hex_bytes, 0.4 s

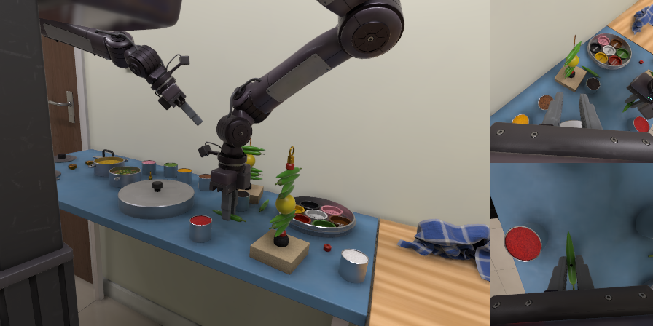R -17 318 661, 0 100 0, 49 0 87, 13. L -132 119 859, 67 72 17, 24 1 -97, 25. Base. Camera 1188, 2 27 96, 100 -7 0

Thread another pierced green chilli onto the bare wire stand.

8A7ABA4D67F48086E5E89800800800800800800C63800800800
